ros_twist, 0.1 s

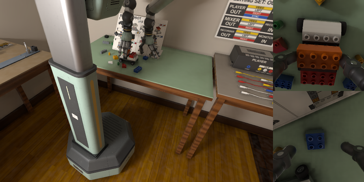R 492 -90 788, 0 -1 -100, -11 -99 1, 68, tips 0 -44 145, 23 103 129, 0 42 147, -23 103 129. L 372 15 823, 0 0 -100, 98 18 0, 57, tips 0 38 145, 23 -78 145, 0 -36 146, -23 -78 145. Base. Camera -510 -574 1299, 68 37 -63, 52 -85 7

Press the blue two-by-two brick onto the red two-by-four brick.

right_twist: {linear: {x: 0.004, y: 0.000, z: 0.000}, angular: {x: 0.00, y: 0.00, z: 0.00}}
right_gripper: {position: 0.068}
right_thumb: {thumb_x: 0.000, thumb_y: 0.000, thumb_z: 0.000}
right_index: {index_x: 0.000, index_y: 0.000, index_z: 0.000}
right_middle: {middle_x: 0.000, middle_y: 0.000, middle_z: 0.000}
right_ring: {ring_x: 0.000, ring_y: 0.000, ring_z: 0.000}
left_twist: {linear: {x: 0.000, y: 0.000, z: 0.000}, angular: {x: 0.00, y: 0.00, z: 0.00}}
left_gripper: {position: 0.042}
left_thumb: {thumb_x: 0.000, thumb_y: 0.000, thumb_z: 0.000}
left_index: {index_x: 0.000, index_y: 0.000, index_z: 0.000}
left_middle: {middle_x: 0.000, middle_y: 0.000, middle_z: 0.000}
left_ring: {ring_x: 0.000, ring_y: 0.000, ring_z: 0.000}
cmd_vel: {linear: {x: 0.000, y: 0.000}, angular: {z: 0.00}}
